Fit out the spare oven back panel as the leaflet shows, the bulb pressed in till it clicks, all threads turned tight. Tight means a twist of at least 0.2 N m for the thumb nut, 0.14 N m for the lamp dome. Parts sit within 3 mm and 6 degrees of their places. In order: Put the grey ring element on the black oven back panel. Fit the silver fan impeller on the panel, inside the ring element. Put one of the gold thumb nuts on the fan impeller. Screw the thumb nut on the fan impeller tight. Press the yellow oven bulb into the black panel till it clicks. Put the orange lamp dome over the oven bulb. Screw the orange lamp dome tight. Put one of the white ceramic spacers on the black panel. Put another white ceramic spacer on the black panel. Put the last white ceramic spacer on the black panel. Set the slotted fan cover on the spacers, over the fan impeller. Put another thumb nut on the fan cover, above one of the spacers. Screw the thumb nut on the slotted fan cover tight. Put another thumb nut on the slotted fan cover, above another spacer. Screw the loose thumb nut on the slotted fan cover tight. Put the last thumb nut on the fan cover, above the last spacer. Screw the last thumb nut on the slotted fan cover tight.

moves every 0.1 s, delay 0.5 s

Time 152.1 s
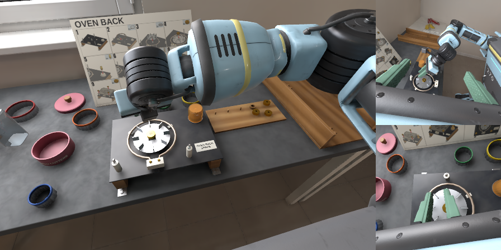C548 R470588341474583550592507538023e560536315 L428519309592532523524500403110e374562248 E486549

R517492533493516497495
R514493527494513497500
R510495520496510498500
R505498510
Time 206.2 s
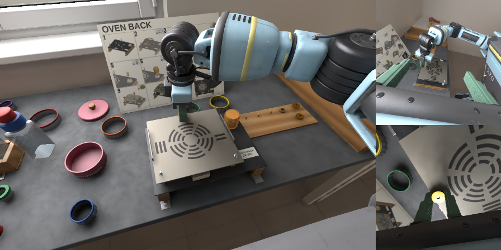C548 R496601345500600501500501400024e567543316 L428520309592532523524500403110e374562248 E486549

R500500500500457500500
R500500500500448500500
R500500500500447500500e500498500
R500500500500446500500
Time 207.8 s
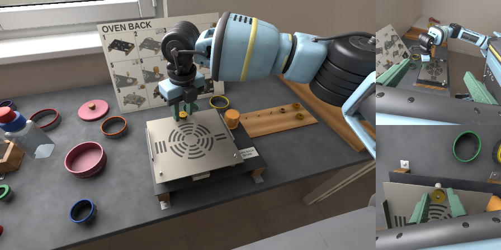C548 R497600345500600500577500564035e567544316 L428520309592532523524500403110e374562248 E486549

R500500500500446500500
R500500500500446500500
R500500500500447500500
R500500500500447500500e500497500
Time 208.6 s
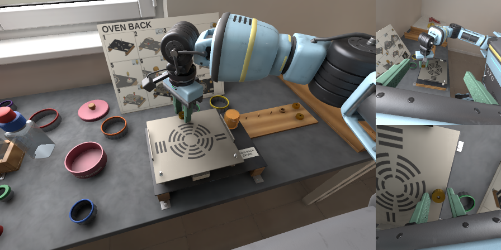C548 R497600345500600500431500573035e567545316 L428520309592532523524500403110e374562248 E486549

R500500500500446500500
R500500500500447500500
R500500500500451500500
R500500500500469500500
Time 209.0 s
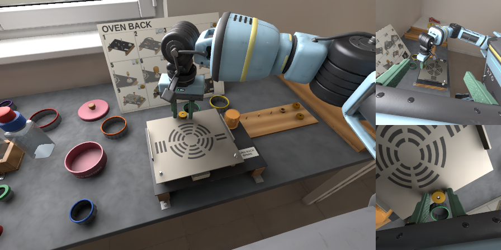C548 R497600345499600500400499500035e567544316 L428520309592532523524500403110e374562248 E486549

R500500500500489500500
hold
R500500500500500500493
hold
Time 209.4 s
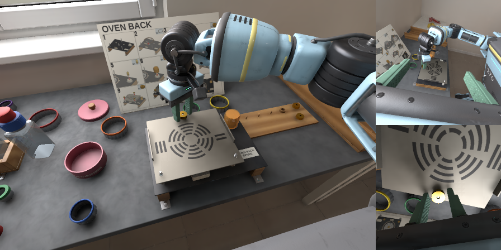C548 R496600345500600500431500428035e567545316 L428520309592532523524500403110e374562248 E486549

R500500500500500500493
hold
R500500500500500500493
hold
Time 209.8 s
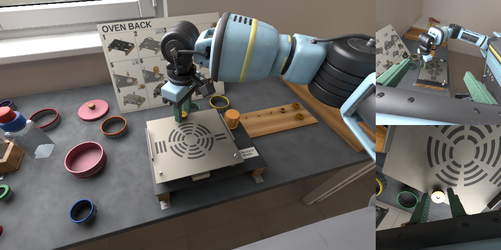C548 R496600345500600500445500416035e567545316 L428520309592532523524500403110e374562248 E486549

R500500500500504500493
R500500500500523500500e500496500
R500500500500543500500
R500500500500552500500
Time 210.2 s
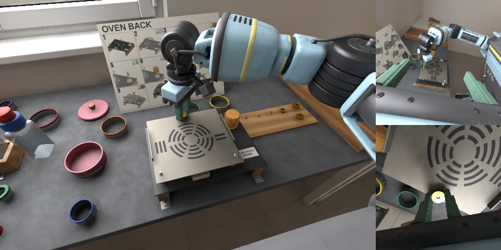C548 R497600345500600500445500416024e567545316 L428520309592532523524500403110e374562248 E486549

R500500500500553500500
R500500500500554500500
R500500500500554500500
R500500500500554500500
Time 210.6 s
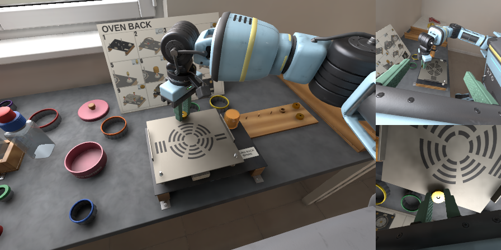C548 R496600345500600500427500432023e567545316 L428520309592532523524500403110e374562248 E486549

R500500500500553500500e500497500
R500500500499553500500
R500500500499554500500
R500500500500554500500
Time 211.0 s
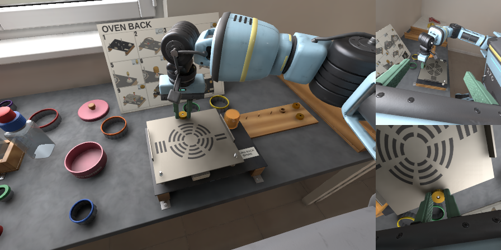C548 R496600345500600500400500506023e567545316 L428520309592532523524500403110e374562248 E486549

R500500500500554500500
R500500500499554500500
R500500500499554500500
R500500500499554500500e499497500
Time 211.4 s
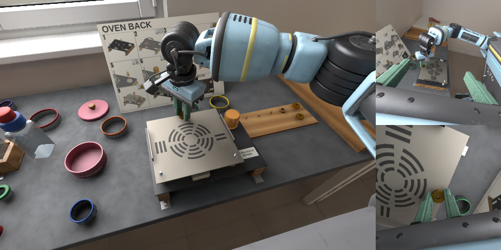C548 R496600345500600500435499576023e567544316 L428520309592532523524500403110e374562248 E486549

R500500500499553500500
R500500500499554500500
R500500500499554500500
R500500500499553500500
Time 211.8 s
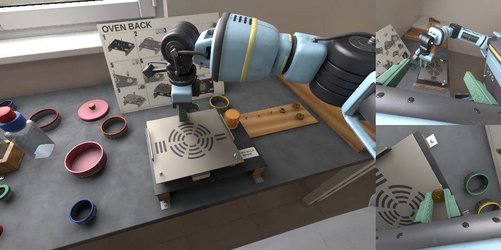C548 R496600345500600501511500599023e567544316 L428520309592532523524500403110e374562248 E486549

R500500500500554500500
R500500500500554500500
R500500500500552500500e500497500
R500500500500484500500
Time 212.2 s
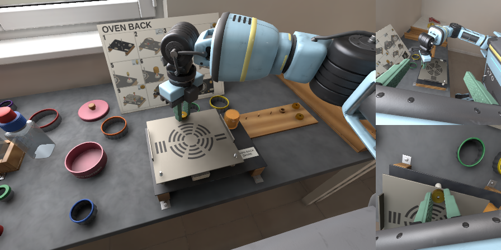C548 R496601345500600501580500560023e567544316 L428520309592532523524500403110e374562248 E486549

hold
hold
hold
hold
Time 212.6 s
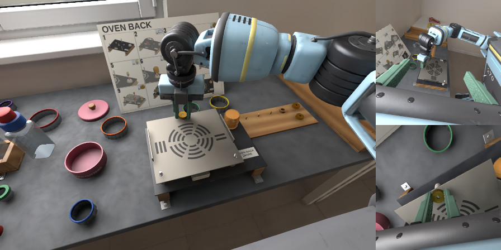C548 R496601345500600500599500485024e567544316 L428520309592532523524500403110e374562248 E486549

R500500500500507500500
R500500500500515500500
R500500500500518500500
R500500500500518500500
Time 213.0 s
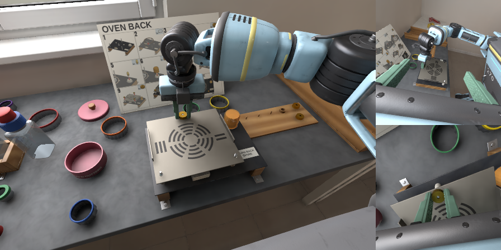C548 R496601345500600500600500508023e567544316 L428520309592532523524500403110e374562248 E486549

R500500500500512500500
hold
hold
R500500500500502500512
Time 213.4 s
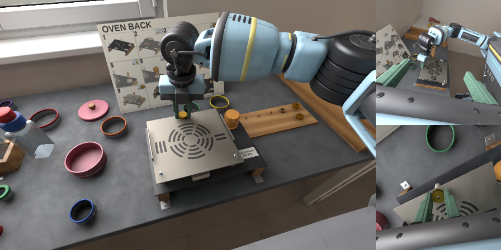C548 R496601345500600500600500499024e567544316 L428520309592532523524500403110e374562248 E486549

hold
hold
hold
hold
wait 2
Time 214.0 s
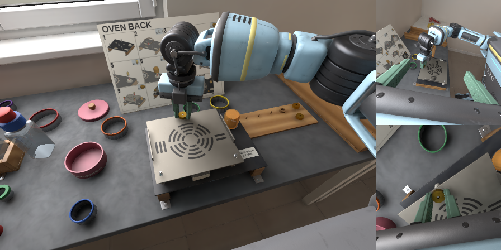C548 R496601345500600501599500483024e567544316 L428520309592532523524500403110e374562248 E486549

hold
hold
hold
R505488501
R512477502500499500500
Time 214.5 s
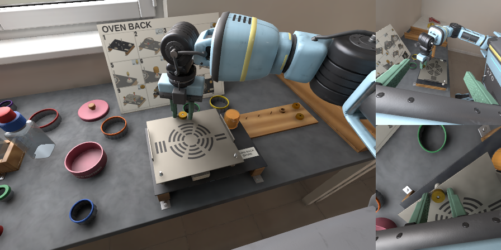C548 R496601345500600501598500482036e567544316 L428520309592532523524500403110e374562248 E486549

R522481504500493500500
R530492505500486500500
R538497507500482500500
R543499507500481500500
R545501507500482500500
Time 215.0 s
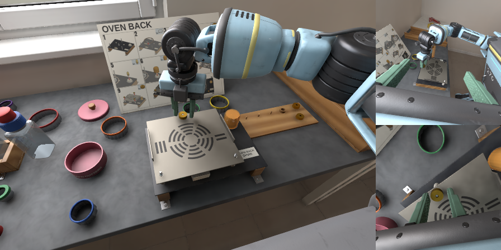C548 R498597345500600501598500482036e568543315 L428520309592532523524500403110e374562248 E486549

R546501508500482500500
R547501508500482500500
R547501508499481500500
R547501508499481499500
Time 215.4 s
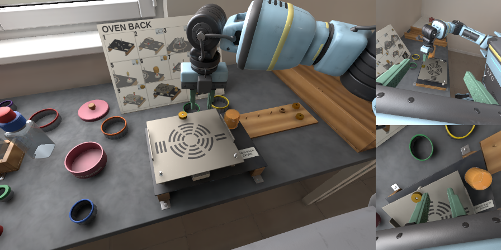C548 R512593348500600501600500504036e579541314 L428520309592532523524500403110e374562248 E486549

R546502508500482499500
R545503507500482500500e527498484
R546505507500481500500
R546507508500481500500
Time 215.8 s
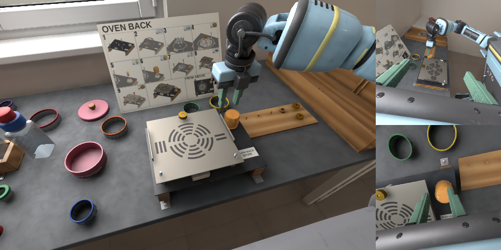C548 R530594350499600501596500527036e595542309 L428520309592532523524500403110e374562248 E486549

R545510508500482500500
R544510508500482500500
R543512507500481500500
R543514507500481500500
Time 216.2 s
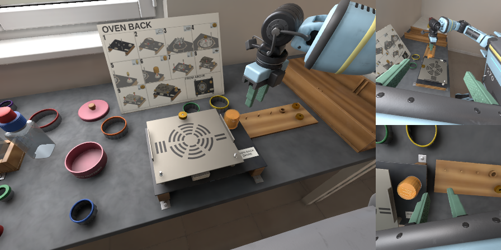C548 R554595354500600500583500556036e608543303 L428520309592532523524500403110e374563248 E486549

R543516508500481500500
R542517508501482500500
R540519507501482500503
R533516505500485500500
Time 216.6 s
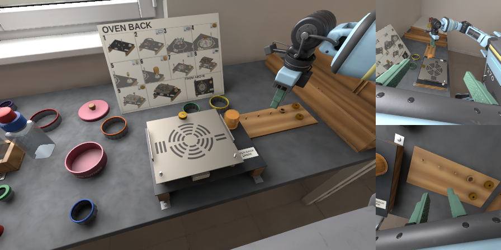C548 R573599357500600500564500577036e617545296 L428520309592532523524500403110e374563248 E486549

R524512504500489499500
R512506502
hold
R500500500500500500500
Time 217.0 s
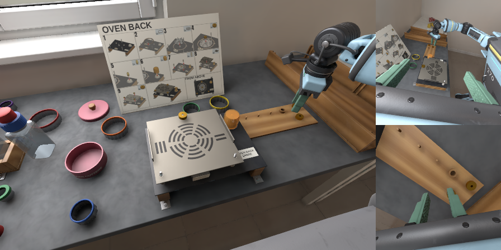C548 R592607360499600500540500592036e623547290 L428520309592532523524500403110e374563248 E486549

hold
hold
hold
R501508502
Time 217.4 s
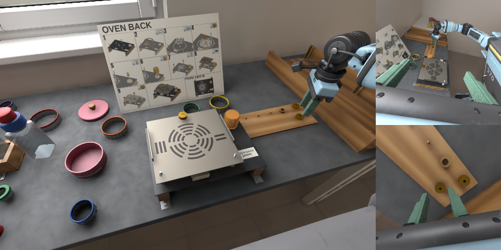C548 R601611361500600500527500596039e625549289 L428520309592532523524500403110e374563248 E486549

R501516503
R501518502
R501516501e498502502
R501514500e499501501
R500512500
hold
